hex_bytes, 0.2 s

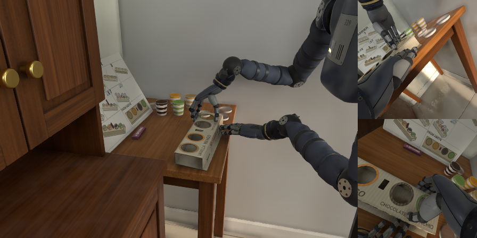R 97 447 1024, 3 97 -24, -95 10 29, 66, tips 15 6 124, 21 87 125, 4 87 125, -12 87 122, -27 90 109. L 240 533 958, -23 93 27, 69 35 -63, 31, tips 55 -104 74, 27 -144 97, 4 -156 99, -18 -147 92, -40 -123 85. Base. Camera 1302, 0 40 92, 100 1 0

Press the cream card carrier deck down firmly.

8027EF80280080080078980280D80A800800800800800800800800800800800800800801808800800800A8680080080080080080080081D823809817829800800800800800800
